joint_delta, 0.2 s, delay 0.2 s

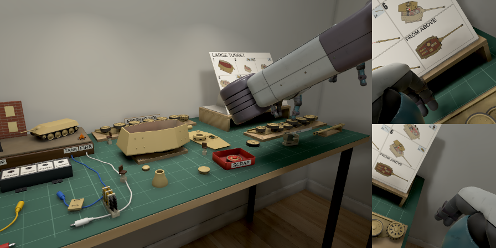R joints 59 60 -27 129 -132 89 -133, 625 -293 221, 0 0 -100, 100 0 0, 119, tips 21 -14 152, 30 130 154, 6 130 155. L joints 78 24 -69 107 24 -97 78, 697 -38 66, -2 -2 -100, -98 -19 3, 55, tips 20 -20 152, 30 -95 155, 6 -95 155. Torso joints 463. Camera -134 773 331, 89 -35 -28, -36 -93 1

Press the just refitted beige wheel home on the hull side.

R503499501499501502499500 L502502492509479496506501t504499502i500498500m500498500 T499
